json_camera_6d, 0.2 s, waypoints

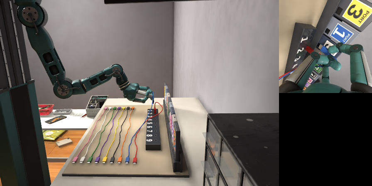R 70 35 1116, 93 37 6, 37 -88 -28, 27, tips 0 30 107, 15 8 136, -16 9 136. Base. Camera 436, -3 -96 -27
{"arm": {"position": [0.070, 0.035, 1.116], "rotation": [0.051, -0.287, 0.957, 0.373, -0.883, -0.285], "gripper": 0.027, "thumb": [0.000, 0.030, 0.107], "index": [0.015, 0.008, 0.136], "middle": [-0.016, 0.009, 0.136]}, "base": [0.000, 0.000, 0.000]}

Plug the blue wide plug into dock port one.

{"arm": {"position": [0.079, 0.063, 1.123], "rotation": [0.056, -0.266, 0.962, 0.379, -0.886, -0.267], "gripper": 0.012, "thumb": [0.000, 0.030, 0.107], "index": [-0.008, -0.004, 0.115], "middle": [0.007, -0.004, 0.116]}, "base": [0.000, 0.000, 0.000]}
